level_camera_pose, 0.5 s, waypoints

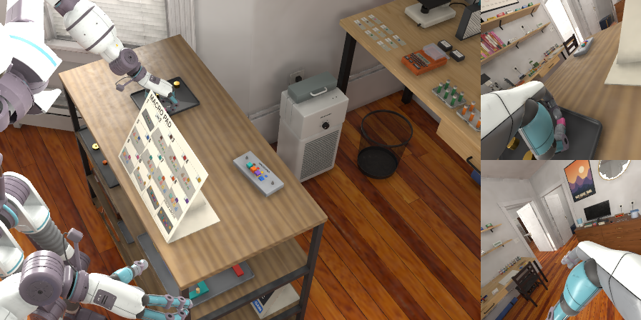R -139 1191 678, 60 58 55, 69 -4 -72, 119, tips 21 -14 152, 30 130 154, 6 130 155. L -246 1696 1729, 14 99 -1, -98 14 12, 3, tips 24 -40 133, 27 -73 136, 9 -54 83. Base. Camera 1702, 2 75 66, 100 -2 0
R465798419560558555569496428119t500500500i500500500m500500500 L438924682514599499402514512003t500500500i500500500m500500500 B500500500

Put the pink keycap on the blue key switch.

L444913681513599499402513512000t500497499i500504499m500500499
